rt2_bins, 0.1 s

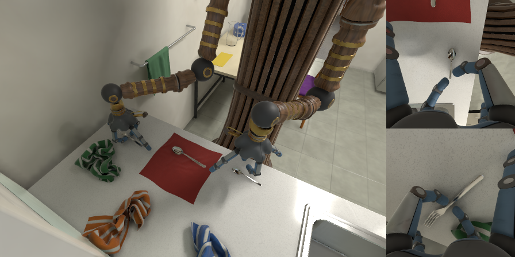R 634 -400 919, 0 0 -100, 100 5 0, 20, tips 0 -20 163, 145 0 158, 0 20 163, -145 0 159. L 468 164 1009, 0 0 -100, -62 -79 0, 20, tips 0 20 163, 146 0 157, 0 -19 163, -146 0 157. Camera 936 250 1701, -53 -40 -75, -61 79 0

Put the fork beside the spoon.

0 128 128 126 128 128 128 229 128 128 128 128 128 128 128 128 128 128 128 128 128 128 128 128 128 128 229 128 128 128 128 128 128 128 128 128 128 128 128
